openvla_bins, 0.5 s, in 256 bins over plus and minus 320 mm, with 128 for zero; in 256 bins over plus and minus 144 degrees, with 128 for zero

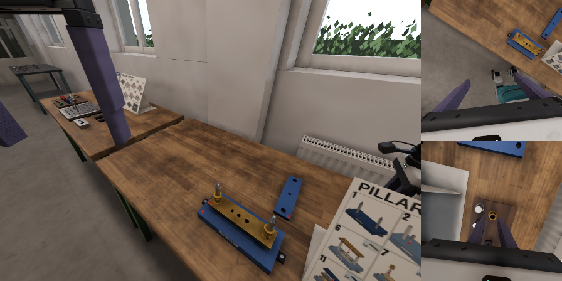R 531 201 472, 0 84 55, 57 -45 69, 34. L -183 -9 192, 0 84 55, 100 -1 2, 128. Base. Camera 527, 0 -84 -55

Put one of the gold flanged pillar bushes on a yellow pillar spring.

128 131 130 128 128 128 68 128 128 128 128 128 128 255 128 128 128
